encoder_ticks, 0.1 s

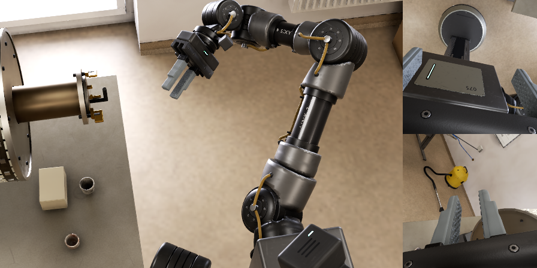R joints 43 140 -79 105 66 67 -109, 242 -543 1447, 66 71 -22, 50 -20 84, 23. L joints 160 -1 -122 71 67 108 -58, 317 -18 1568, 0 0 -100, 0 -100 0, 110. Torso joints 863. Camera 372 273 2668, -12 -49 -86, -98 18 4
2541,3639,1148,3241,2797,2814,812,23,3867,2032,655,2854,2816,3271,1394,110,863

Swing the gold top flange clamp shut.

2489,3630,1062,3259,2757,2643,678,23,3867,2031,655,2853,2815,3271,1393,110,863
